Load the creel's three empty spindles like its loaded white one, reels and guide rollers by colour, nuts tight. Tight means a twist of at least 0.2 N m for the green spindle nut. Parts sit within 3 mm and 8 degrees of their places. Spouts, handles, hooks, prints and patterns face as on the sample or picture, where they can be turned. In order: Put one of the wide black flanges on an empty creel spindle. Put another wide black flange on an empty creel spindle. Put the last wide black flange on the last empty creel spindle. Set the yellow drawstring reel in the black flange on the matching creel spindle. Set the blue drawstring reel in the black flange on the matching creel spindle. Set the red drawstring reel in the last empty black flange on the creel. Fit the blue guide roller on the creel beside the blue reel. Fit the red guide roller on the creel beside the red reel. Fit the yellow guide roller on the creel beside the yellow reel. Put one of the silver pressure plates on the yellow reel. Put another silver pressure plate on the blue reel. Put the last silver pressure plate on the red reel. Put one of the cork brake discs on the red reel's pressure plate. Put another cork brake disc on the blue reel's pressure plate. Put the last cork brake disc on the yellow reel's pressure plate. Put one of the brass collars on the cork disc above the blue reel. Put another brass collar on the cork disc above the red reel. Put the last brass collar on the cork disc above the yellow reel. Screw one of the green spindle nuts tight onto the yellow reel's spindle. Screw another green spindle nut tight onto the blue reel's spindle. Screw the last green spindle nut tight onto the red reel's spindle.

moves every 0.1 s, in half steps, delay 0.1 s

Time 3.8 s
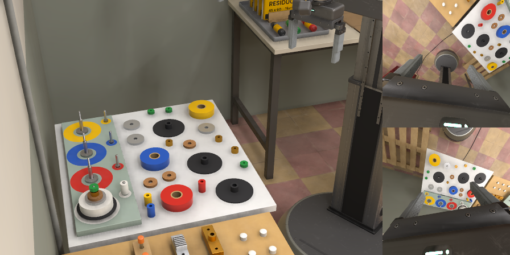C532 R509641648500600499573500432110e514561710 L574643552500600500427500568110e635565568

B522501560
R503496508 B518501548
B512501534
B506500518
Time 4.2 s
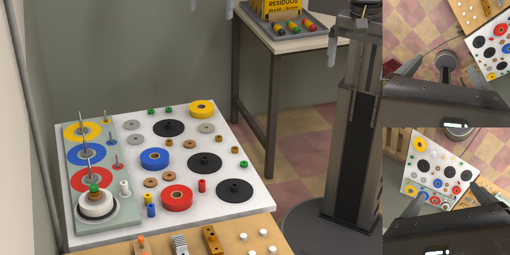C532 R513641615500600500584500446110e507561677 L594643532500600500416500554110e651565560

R498498508 L496498507 B505500503
R497498510 L495496509 B512500496
B524500494
B535500492
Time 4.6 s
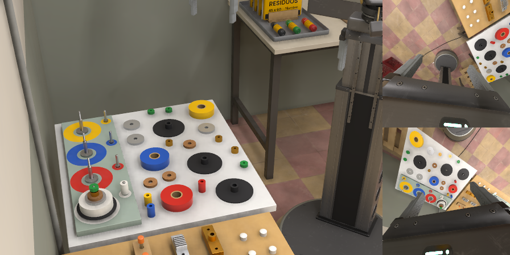C532 R512640610500600499586500449110e503561669 L596642529500600499414500552110e650565555

B544500490
B552500489
B558500488
B560499486
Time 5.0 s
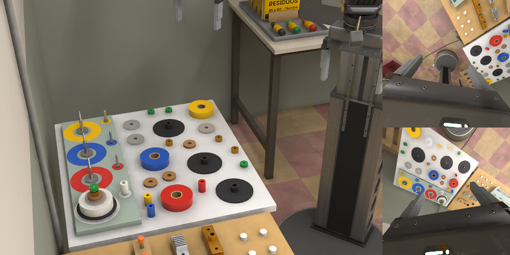C532 R499641594500600500584500446110e492561654 L580643511500600500416500554110e635566536

B560499486
B559499488
B555500490
B548500491
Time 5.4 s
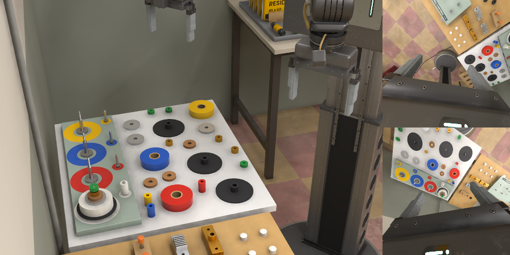C532 R482641579500600500582500443110e478561639 L559643492500600500418500557110e616565515

B540500491
B531500492
B520500495
B509500498
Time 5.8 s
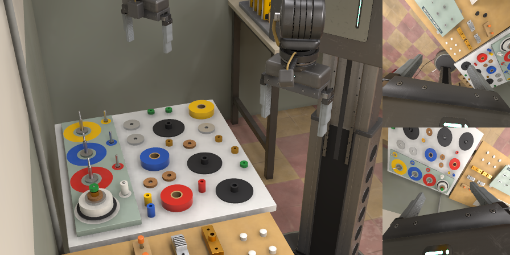C532 R471641567500600500581500441110e470561630 L547644479500600500419500559110e606566503

hold
hold
hold
hold
